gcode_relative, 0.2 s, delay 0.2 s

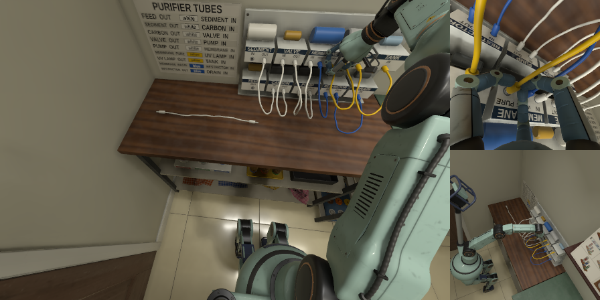R 657 -129 197, 32 23 -92, -14 97 19, 8, tips 0 -25 131, 4 -2 131, -6 -1 131. Base. Head 6 60. Camera 45 217 565, 49 5 -87, 10 -100 0

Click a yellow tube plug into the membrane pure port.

G91 G1 X-0.4 Y-0.2 Z-0.3 A0.0 B0.0 C0.0 S17.2
M100 (thumb) 0.0 3.7 -2.6
M100 (index) -3.1 -1.8 -5.0
M100 (middle) 3.3 -1.8 -4.5
